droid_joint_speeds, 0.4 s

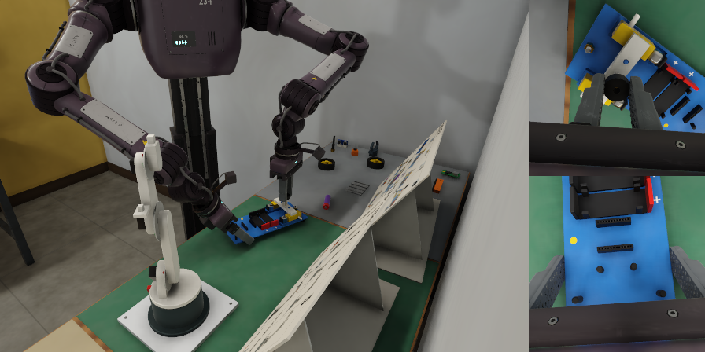R joints 58 26 -101 75 -36 10 -146, 432 19 22, -10 61 -79, 99 16 0, 99. L joints 63 42 -91 100 -74 -23 3, 408 166 85, 0 0 -100, 63 -78 0, 23. Torso joints 834. Base. Camera 1122 -178 546, -83 33 -45, 36 93 0

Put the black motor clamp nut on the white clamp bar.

[0.00, 0.00, 0.00, 0.00, 0.00, 0.00, 0.00, 0.23, -0.03, 0.00, -0.02, -0.02, 0.06, -0.05, -0.02, 0.87, 0.000, 0.000, 0.000, 0.000]
